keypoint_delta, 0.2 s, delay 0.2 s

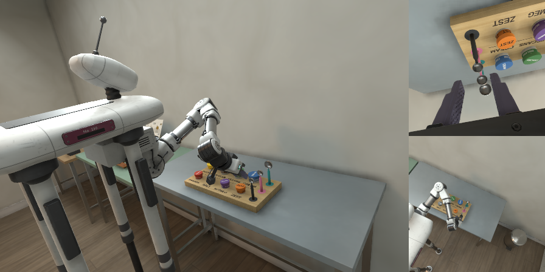R 71 457 844, 45 75 49, -72 -1 69, 38. Base. Camera 649, -5 31 95, 99 16 0

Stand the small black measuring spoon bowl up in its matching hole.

done
